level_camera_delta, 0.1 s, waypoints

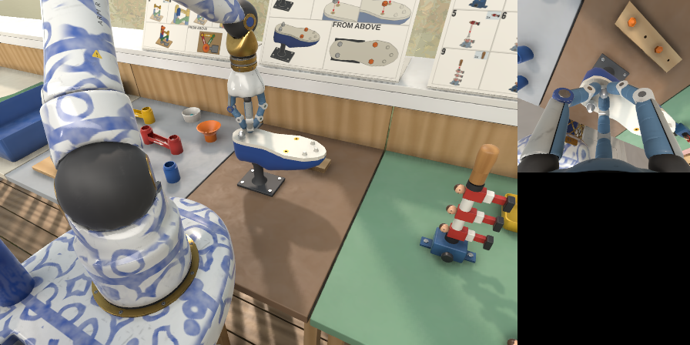R -54 422 740, -1 100 1, 91 1 -41, 12, tips 0 -13 147, 12 7 146, -12 7 146. Base. Camera 589, -4 61 79, 100 7 0

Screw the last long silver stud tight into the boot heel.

R500500499500501500488t500499500i501500500m500501500 B500500500
